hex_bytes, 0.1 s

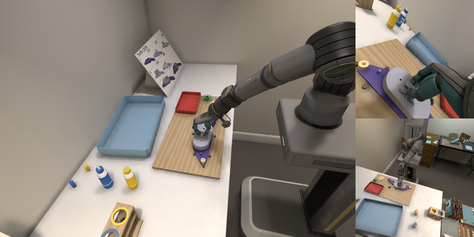R 48 592 581, 0 100 0, -97 0 26, 9, tips 13 28 104, 17 50 105, 4 50 105. Base. Camera 662, -6 65 76, 100 9 0

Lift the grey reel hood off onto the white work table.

8007FF7E0800800800FFF800800800800800800800800800800800800
